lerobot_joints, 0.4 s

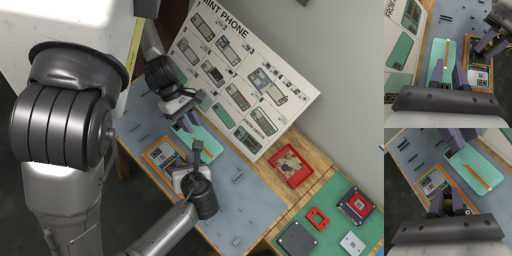R joints 4 37 -55 104 -108 58 -76, 222 -83 59, -28 67 -69, 93 35 -3, 18. L joints -15 28 -57 114 154 38 37, 226 28 77, 60 -48 -64, -63 -78 0, 22. Torso joints 541. Base. Camera 176 -403 1054, 5 40 -92, 98 13 11
{"right_j1.pos": 3.5, "right_j2.pos": 37.2, "right_j3.pos": -54.8, "right_j4.pos": 104.4, "right_j5.pos": -108.5, "right_j6.pos": 57.8, "right_j7.pos": -76.1, "right_grip.pos": 19, "left_j1.pos": -15.3, "left_j2.pos": 28.4, "left_j3.pos": -56.6, "left_j4.pos": 114.2, "left_j5.pos": 154.3, "left_j6.pos": 37.7, "left_j7.pos": 36.9, "left_grip.pos": 23, "t1.pos": 541.0, "forward.pos": 0.0, "left.pos": 0.0, "turn_left.pos": 0.0}

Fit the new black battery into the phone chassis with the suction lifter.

{"right_j1.pos": 3.4, "right_j2.pos": 36.5, "right_j3.pos": -55.0, "right_j4.pos": 102.4, "right_j5.pos": -108.1, "right_j6.pos": 57.1, "right_j7.pos": -77.7, "right_grip.pos": 0, "left_j1.pos": -15.3, "left_j2.pos": 28.3, "left_j3.pos": -56.6, "left_j4.pos": 114.2, "left_j5.pos": 154.2, "left_j6.pos": 37.7, "left_j7.pos": 37.0, "left_grip.pos": 23, "t1.pos": 541.0, "forward.pos": 0.0, "left.pos": 0.0, "turn_left.pos": 0.0}
